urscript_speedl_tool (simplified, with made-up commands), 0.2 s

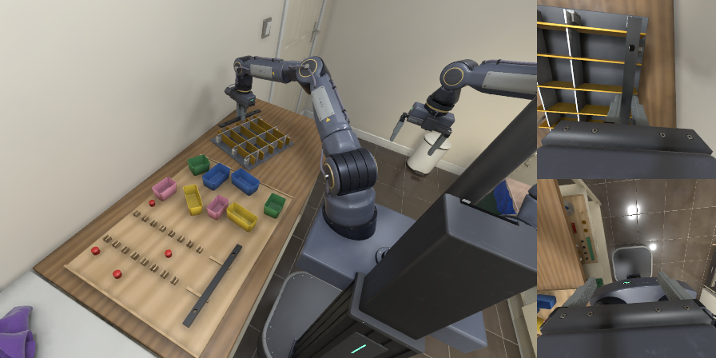R 525 411 644, 0 100 0, 90 0 -43, 110. L -35 606 995, 0 100 0, -73 0 68, 17. Base. Camera 695, 10 70 71, 99 -15 0

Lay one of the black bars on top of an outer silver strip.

right: speedl(in_tool([0.000, -0.002, 0.000, 0.00, 0.00, 0.00]), a=5)
right: rq_move(0)
left: speedl(in_tool([0.000, 0.048, 0.015, 0.02, 0.01, 0.00]), a=5)
left: rq_move(255)
set_base([0.000, 0.000, 0.00])
